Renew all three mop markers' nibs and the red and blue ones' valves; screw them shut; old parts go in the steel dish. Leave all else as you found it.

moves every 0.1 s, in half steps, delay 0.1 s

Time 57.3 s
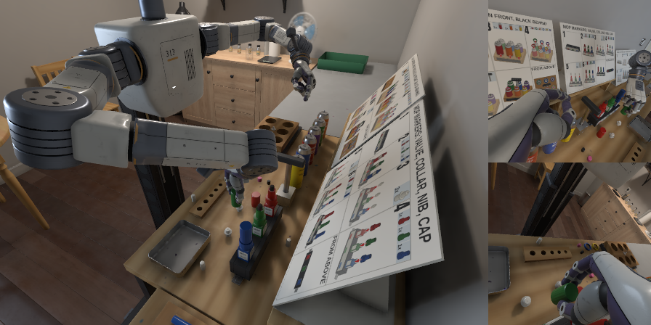C537 R490613370500600499475501597020t514527624i523562625m507563625r490543555l478542550e426540328 L537576451444564448432500573000t533422595i528390621m505460564r491462559l478463555e520543572

R449578538500606497500e391514493
R454578535500592497500
R463568528502572496500
R478558518502546496500e466526504
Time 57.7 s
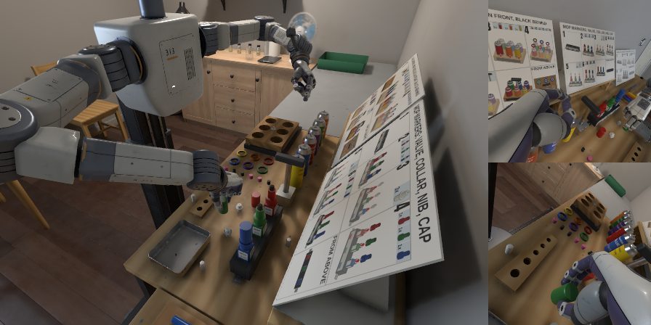C537 R480627377500600499543501590020t515527624i524562625m507563625r490543555l478542550e405543327 L537576451444564448432500573000t533422595i528390621m505460564r491462559l478463555e520542572

R490546510500522497500e484526501
R497532502t502514496i498492497m499494497e504520502
R500518500500502500500t501509498i499495498m499496498
R502506499500500500500t500503500i500498500m500499500
